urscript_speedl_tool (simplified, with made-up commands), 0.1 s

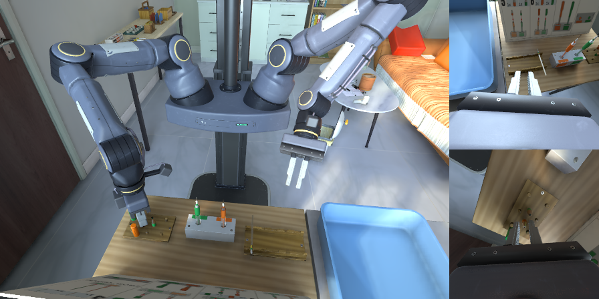R -221 581 435, 0 100 0, 47 0 -88, 19. L 180 494 481, -29 64 -71, -93 0 37, 15. Base. Camera 1401, 0 62 78, 100 0 0

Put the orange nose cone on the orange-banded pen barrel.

right: speedl(in_tool([0.000, -0.001, 0.030, 0.00, 0.00, 0.00]), a=5)
right: rq_move(210)
left: speedl(in_tool([0.000, 0.000, 0.000, 0.00, 0.00, 0.00]), a=5)
left: rq_move(219)
set_base([0.000, 0.000, 0.00])
